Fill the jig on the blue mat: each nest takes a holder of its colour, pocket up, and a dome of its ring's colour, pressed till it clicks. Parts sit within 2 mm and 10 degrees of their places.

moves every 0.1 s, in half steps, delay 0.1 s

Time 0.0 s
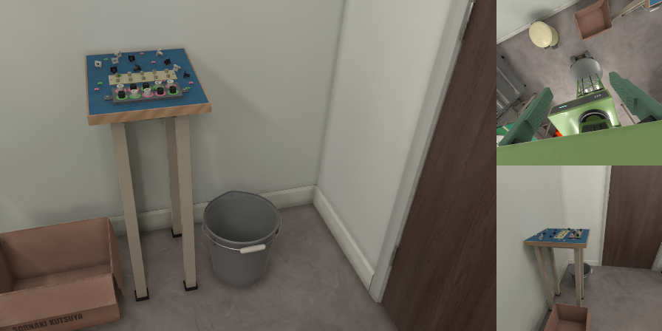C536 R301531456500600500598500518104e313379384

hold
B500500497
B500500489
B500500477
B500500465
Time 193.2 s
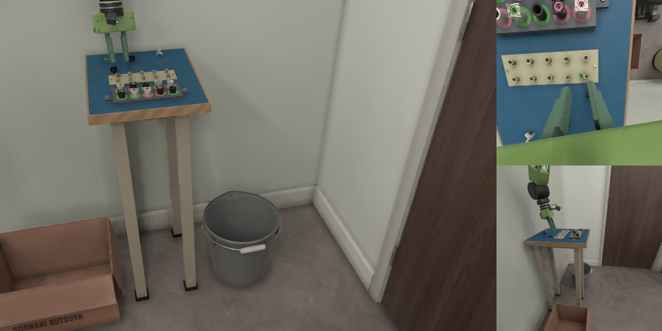C536 R410643570509597477411498455028e383486522

R476514518492522493500
R487510509495516496500
R493508502497510497500
R500506500
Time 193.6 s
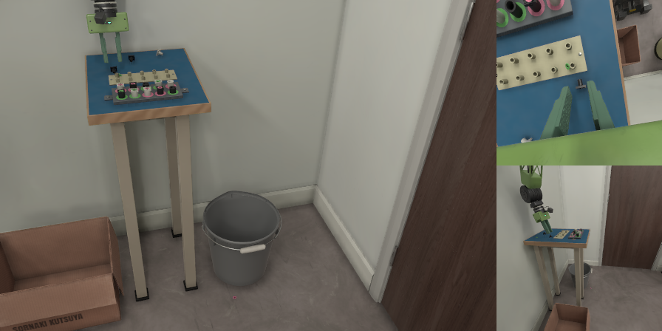C536 R405646573509595471405500469028e378493527

hold
hold
hold
R499506498502502501500
R499512498502504501500
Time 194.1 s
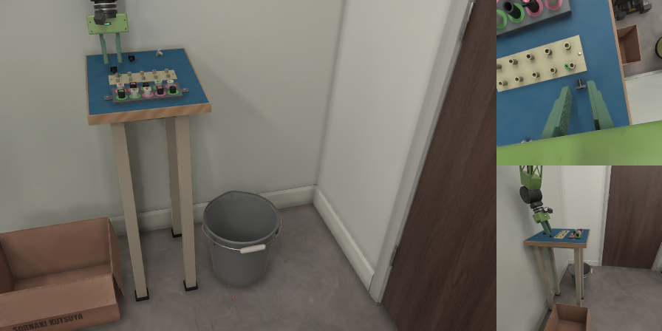C536 R405647573509595470405500470028e378494527

R499518498500504500500
R500520500
R500516500
R500512500
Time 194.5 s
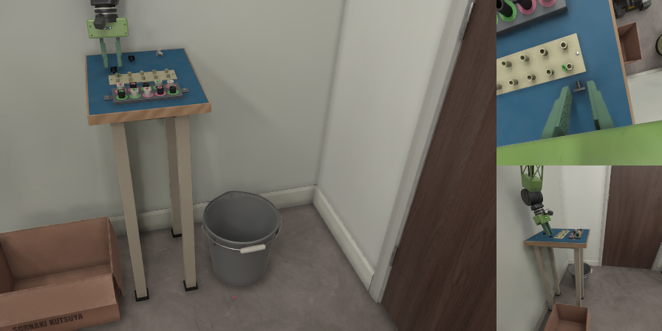C536 R405649573509595470404500472028e378496528

R500508500
R500506500
hold
R500502500500500500486
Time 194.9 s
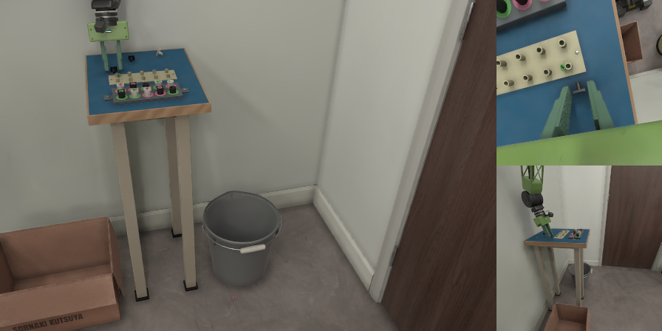C536 R405652573509595470404500472028e378498528

hold
hold
hold
hold
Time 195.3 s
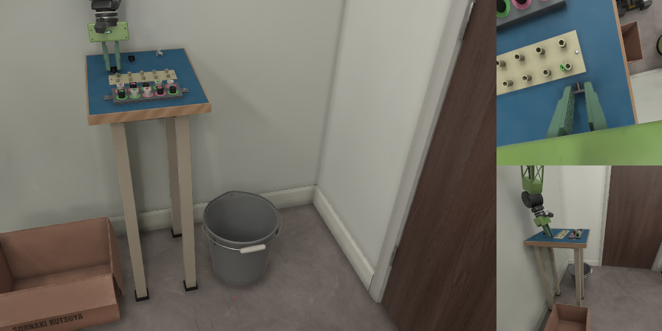C536 R405652573509595470404500472019e378498528

hold
R500494500
R500486500
R500480500502500507500
R501478498504500516500
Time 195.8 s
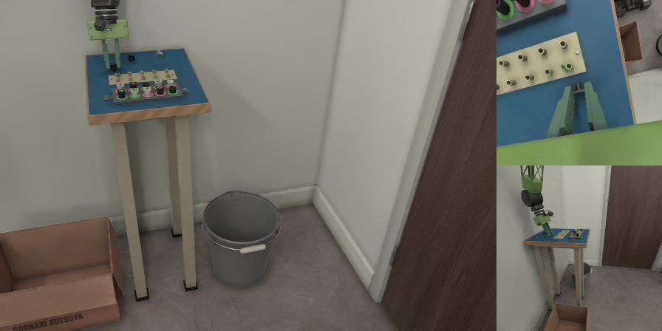C536 R405650573508595471404500472019e378496528

R504480495505498525500
R504480493509498532500
R507482490511500534500
R510482486514500536500
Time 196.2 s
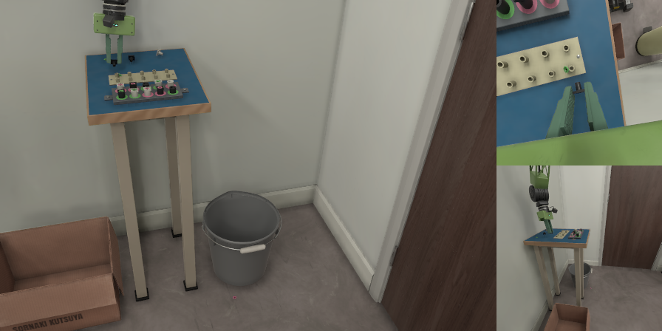C536 R406646572493596475405486471019e385492524

R513484483516500536500
R518486482519502535500
R518488480520502531500
R519488478522504530500
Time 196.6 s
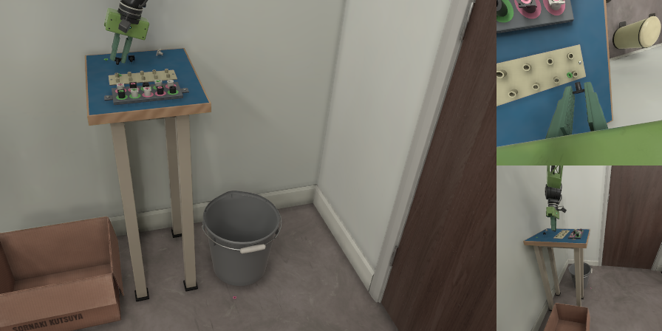C536 R409642568465593488413463468019e398490517

R521488477525506528500
R526490476527506527500
R526490476529508523500
R526492474530510519500
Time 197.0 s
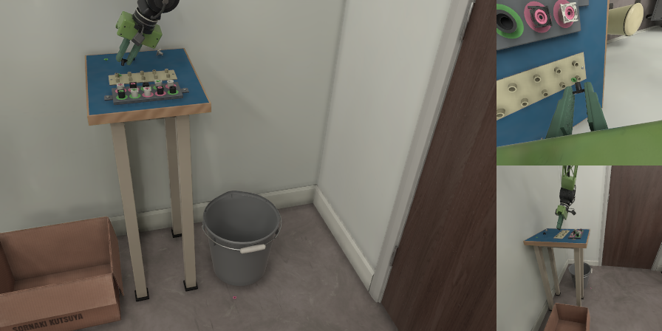C536 R414640563447585507420453463019e412488509

R528494475533510516500
R531496474533512514500
R531496474533514510500
R531496474532516505500
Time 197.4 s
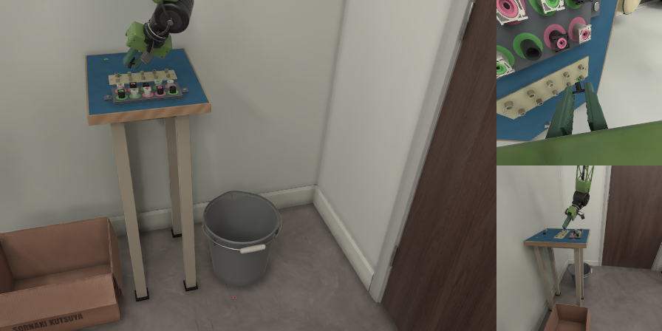C536 R420639557440574531422454458019e425488499

R528498475533516501500
R530502476533518495500
R530504478530518490500
R527504479527518485500
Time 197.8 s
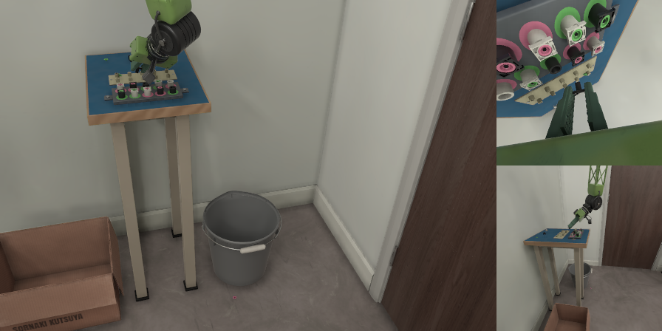C536 R426639553445565553417463458019e435489491

R524506482525518480500
R522508483522518475500
R516508488518516476500
R511508493511512476500
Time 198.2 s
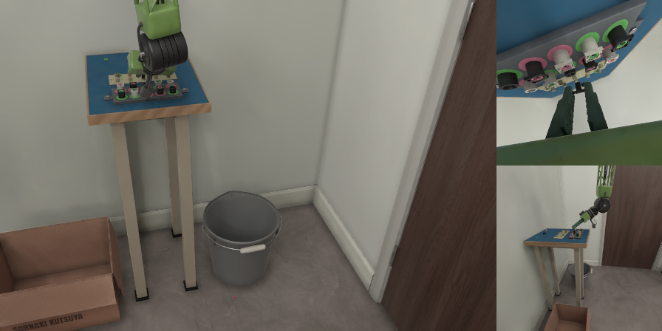C536 R432640548465559573407486466019e439489487

R507506498506508481500
R502506499504504487500
hold
hold
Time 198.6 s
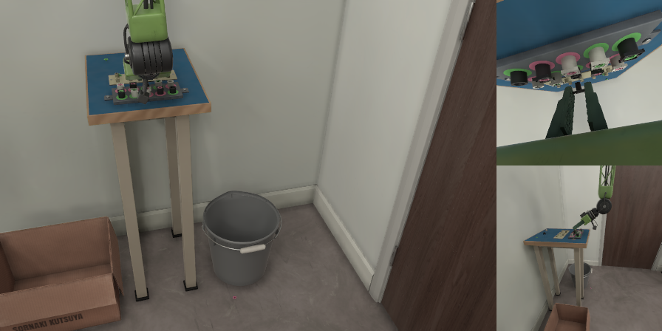C536 R433641547476559577404499471019e439489488

R500500500500500500500
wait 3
R500502500
R500508500
R500512500
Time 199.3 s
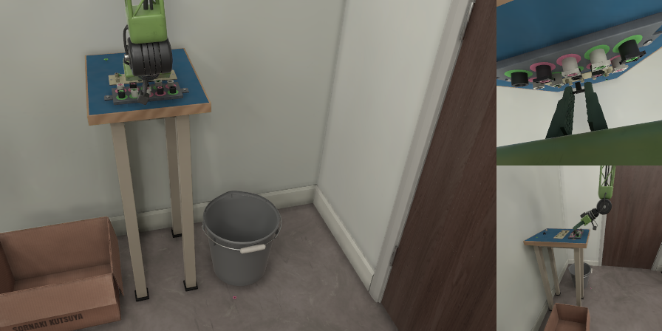C536 R433642547476559577404500471019e439490488

R500512500
R500510500
R500510500
R500514500
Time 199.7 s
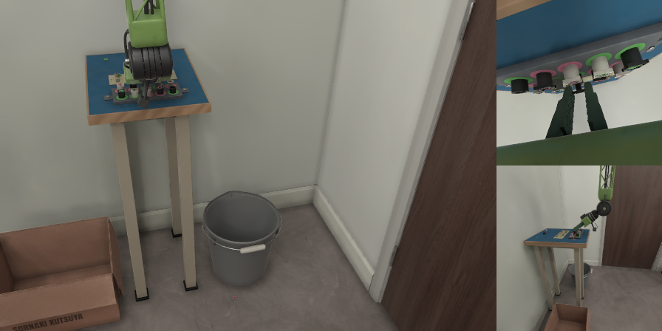C536 R433644547476559577404500471019e439492489

R500512500
R500508500501500498510
R500502500501500498503
hold
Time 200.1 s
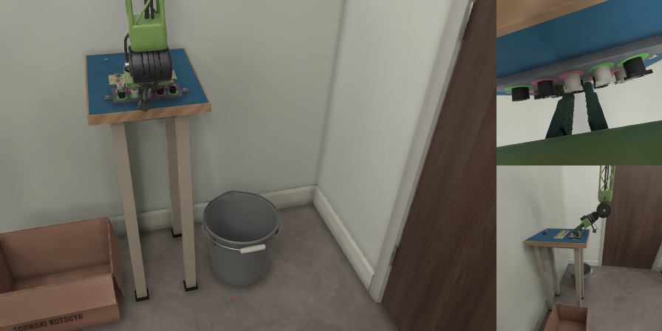C536 R433647547476559577404500471023e440494490

hold
hold
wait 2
R500482500
R500466500
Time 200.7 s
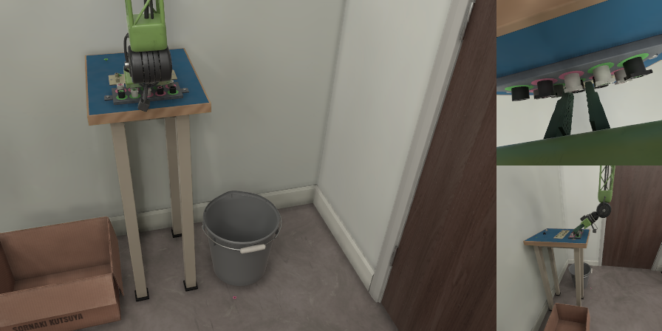C536 R433646547476559577404500471022e440494490

R498468501500490500500
R495484503500480500500
R493492504500472500500
R488490507501466498497
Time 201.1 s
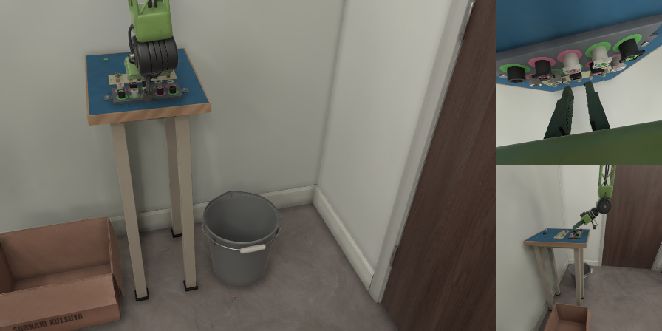C536 R433641548469559575408501461022e439489488

R485492510499464498500
R482494511499464498500
R480494513501464498500
R478496512501464498500
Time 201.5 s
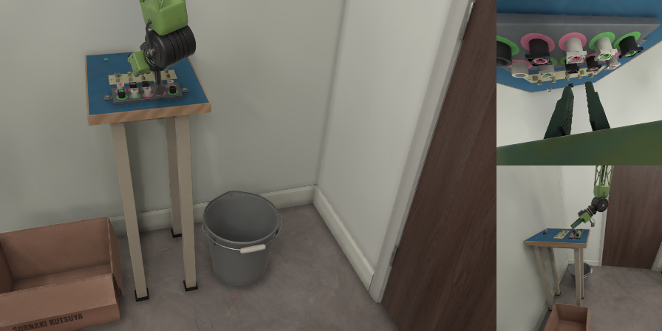C536 R430639550454560565419502441022e439489488

R477498514499466498500
R476498516499466498500
R476498518500466500500
R474500517500464500500
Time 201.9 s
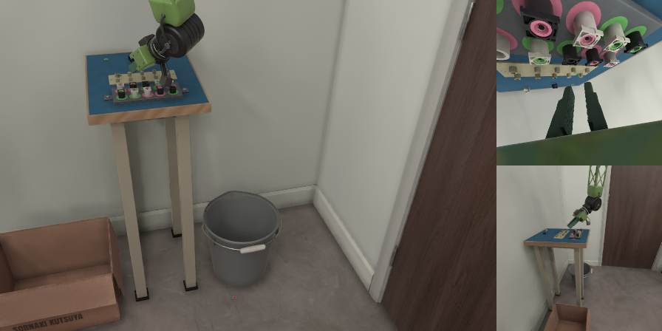C536 R424638553438561548441503420019e436491492

R474500517499464498500
R474502517499466498500
R474502517501466498500
R474504517501464498500
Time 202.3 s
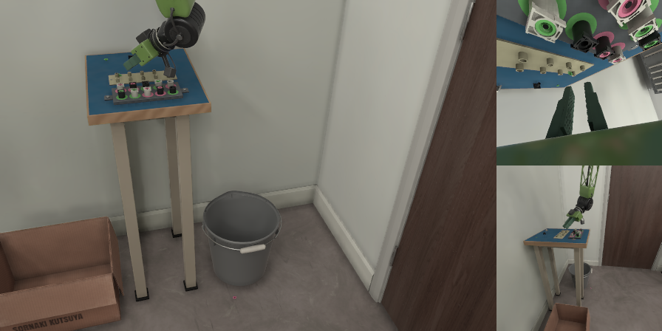C536 R418638557428562530464503407019e431495498

R476506518499464498500
R476508518499466498500
R479508515501466498500
R480508513500466500500
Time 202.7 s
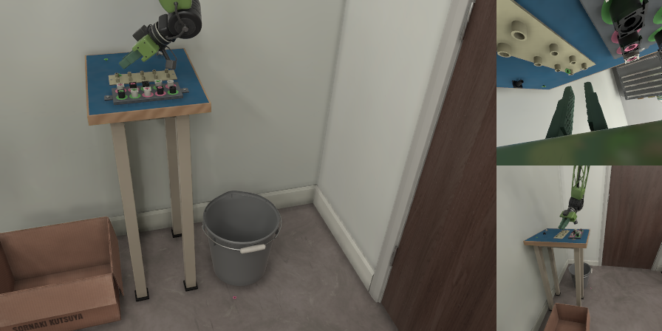C536 R413640561424564510490503401019e426500505

R482510511498466499500
R484512512499464498500
R487512509501464498500
R489514507501466498500
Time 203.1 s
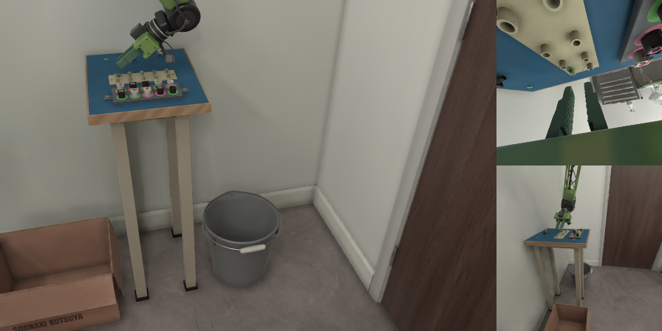C536 R410641563424565491514503401019e419508511

R493512504499470498500
R493512502499476498500
R498512501500482500500
R500508500500490500500
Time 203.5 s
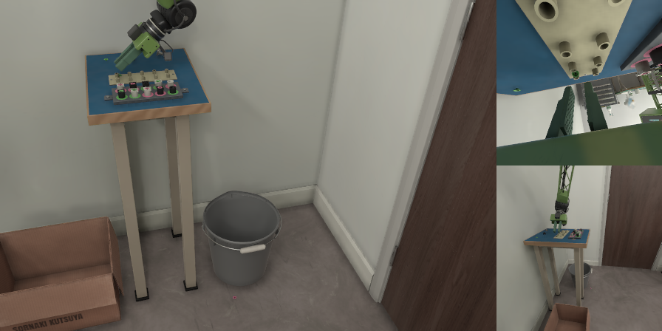C536 R408644564429566474536502407019e414514517

R501504498500496500500
hold
hold
hold
R498504499501500498500
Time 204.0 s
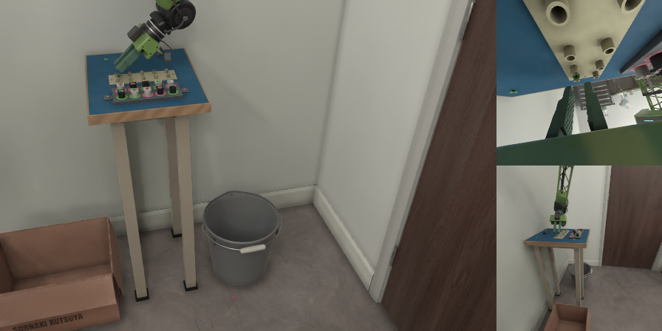C536 R408645564430565471540502409019e413516518

R498510499499498498500
R498514499
R500516500500500500500
R500512500
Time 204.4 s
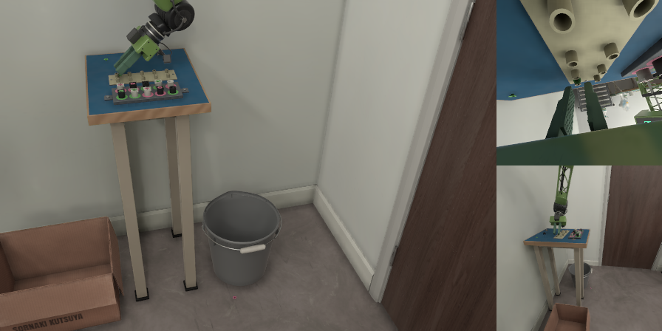C536 R407648564431566470541501409019e413518518

R500508500
R500506500
R500504500
R500502500500500500491
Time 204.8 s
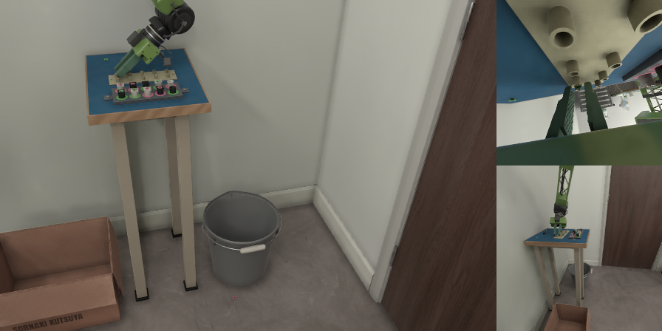C536 R407649564431566470541501409019e413519519

hold
hold
hold
R500496500
R500486500501500498500
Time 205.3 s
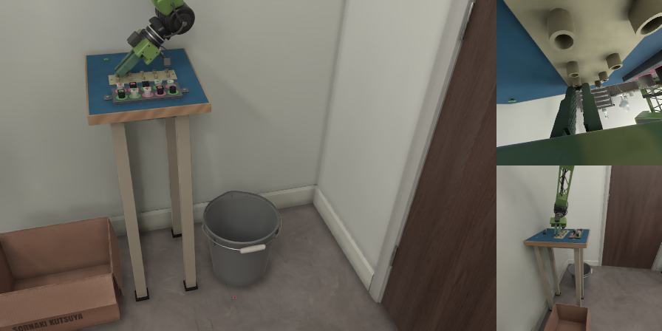C536 R407650564431566470541501409012e413520519

R500482500502500492500
R499486498506500485500
R495492496511500478500
R491494495512500472500
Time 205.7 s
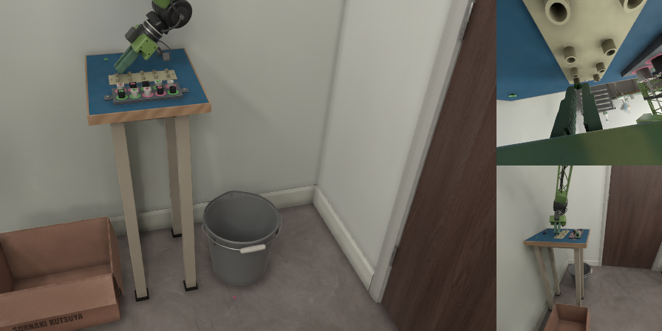C536 R407647564434569471541501409012e411513518

R488496492513500470500
R486498490514500469500
R486500490514500469500
R482502490514500469500
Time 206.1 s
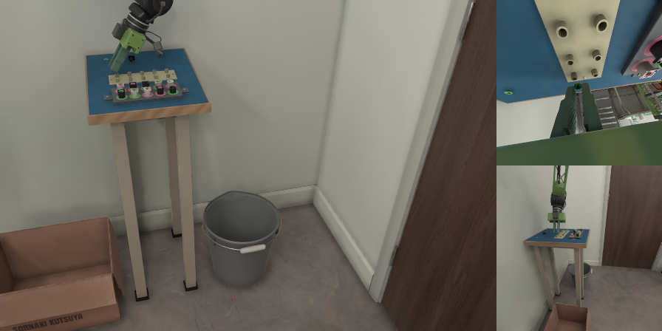C536 R405646562452585479541501409012e404497517

R483506489512500468500
R484508489512500468500
R486512490513498470500
R488518490513500470500
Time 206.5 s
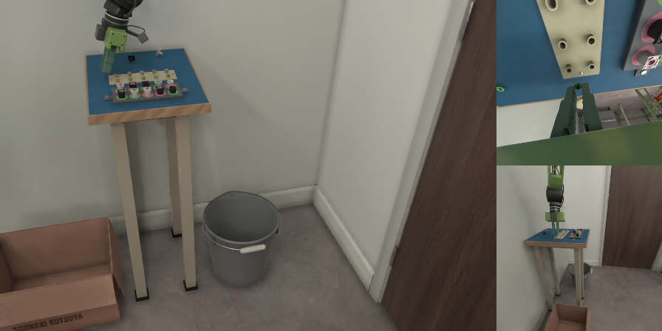C536 R402647560471595487541500409012e394485517

R492518493513500470500
R495516496512500474500
R496516499508500481500
R498514499504500487500
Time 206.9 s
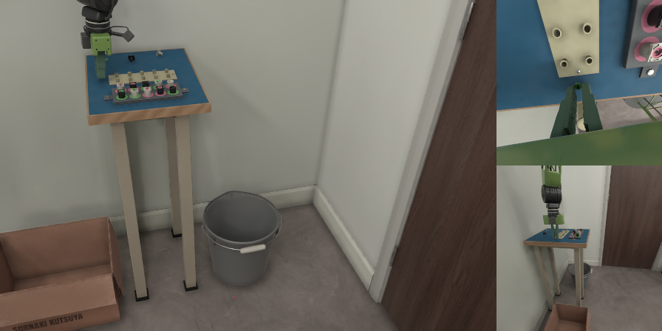C536 R399651558494600498541501409012e386481518

R500510500
R500504500501500498500
R500502500500500500508
R500502500
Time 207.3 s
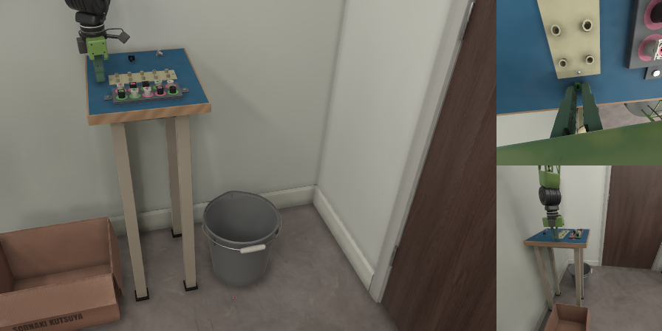C536 R399653558500600500541500409012e384482520

hold
hold
hold
hold
R500490500
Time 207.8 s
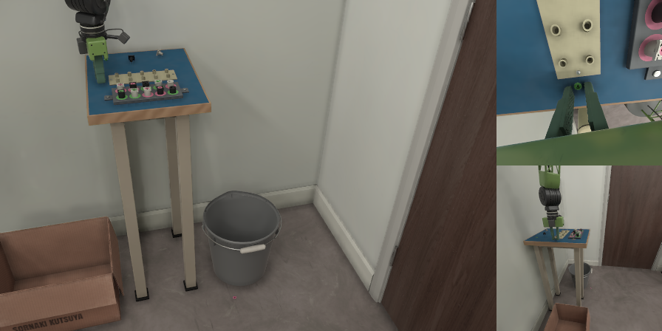C536 R399654558500600500541500409020e384482520

R502480501500502500500
R506476502500512500500
R510480503500520500500
R507490504500516500500
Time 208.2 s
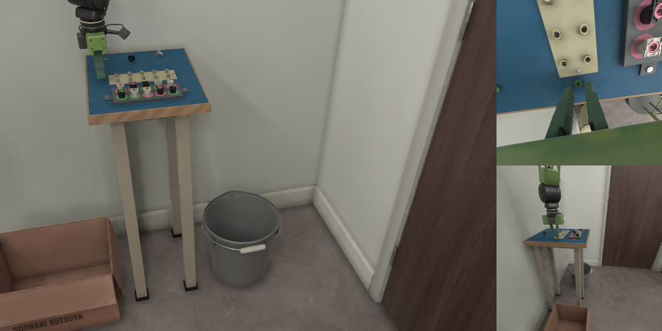C536 R400650558500600500536500407020e384479519

R505498504500510500500
R502502501500506500500
hold
R500500500
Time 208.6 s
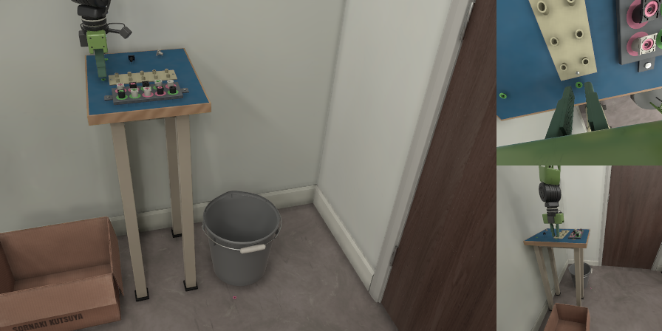C536 R401649559500600500529500404020e384479518

hold
hold
hold
R502504501
R502510501
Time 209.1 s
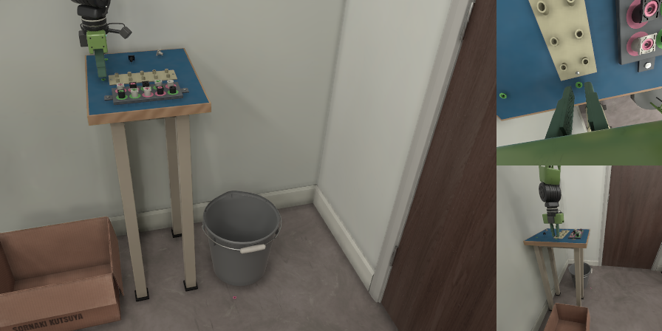C536 R401649559500600500529500404020e385479518

R500514500
R499514502
R500512500
R500510500
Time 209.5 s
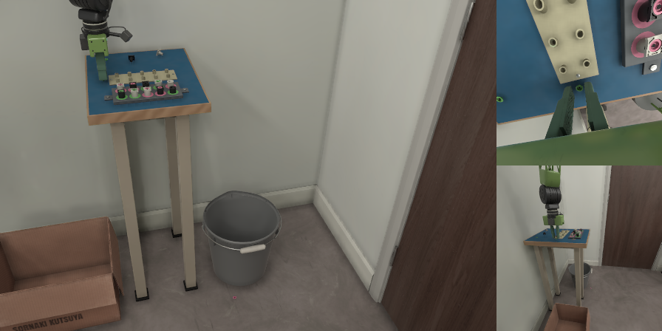C536 R401652559500600500529500404020e385481519

R500508500
hold
hold
R500500500500500500490
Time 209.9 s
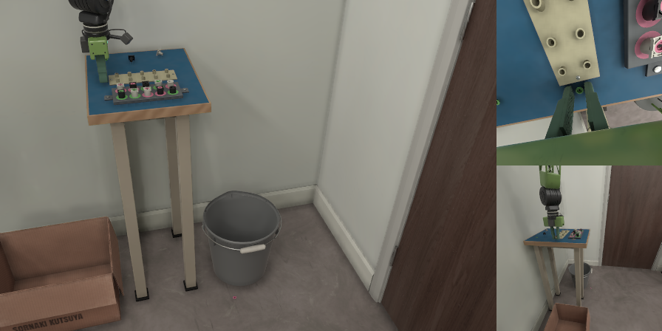C536 R401653559500600500529500404020e385482520

hold
hold
hold
R500498500
R500490500
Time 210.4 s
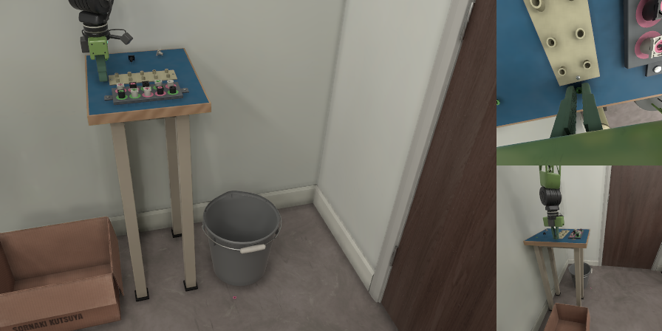C536 R401653559500600500529500404011e385483520

R501480498500502500500
R512466493500510500500
R526456489500518500500
R547456481500524500500
